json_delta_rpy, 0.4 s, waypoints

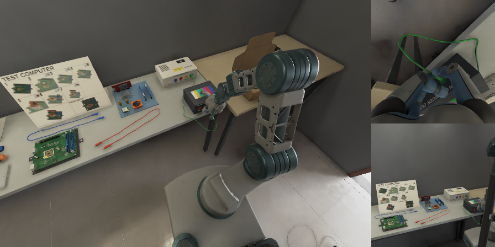R 509 -152 50, 36 5 -93, 92 15 36, 72, tips 0 28 121, 10 0 155, 0 119 141, -11 0 155. Base. Camera 8 143 730, 54 -16 -82, -28 -96 0

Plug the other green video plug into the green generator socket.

{"arm": {"position": {"x": 10.2, "y": 1.3, "z": 0.1}, "rotation": {"roll": 0.0, "pitch": -0.1, "yaw": 0.0}, "index": {"index_x": -15.5, "index_y": 0.0, "index_z": -9.7}, "middle": {"middle_x": 0.0, "middle_y": 0.9, "middle_z": -0.6}, "ring": {"ring_x": 15.5, "ring_y": 0.0, "ring_z": -9.8}}}
